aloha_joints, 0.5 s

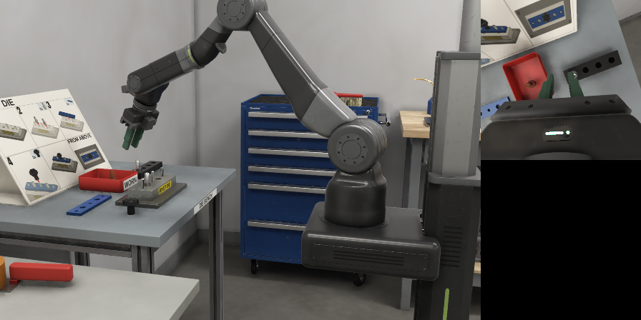R joints 10 50 63 -4 41 8, 746 -203 112, 42 -12 -90, -28 -96 0, 28. Torso joints 464. Base. Camera 9 1271 428, 25 -94 -22, -97 -26 0
[0.183, 0.879, 1.094, -0.065, 0.716, 0.142, 0.25, 0.464, 0.000, 0.000, 0.000]

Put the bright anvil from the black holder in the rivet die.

[0.231, 0.923, 1.091, -0.067, 0.676, 0.144, 0.25, 0.464, 0.000, 0.000, 0.000]
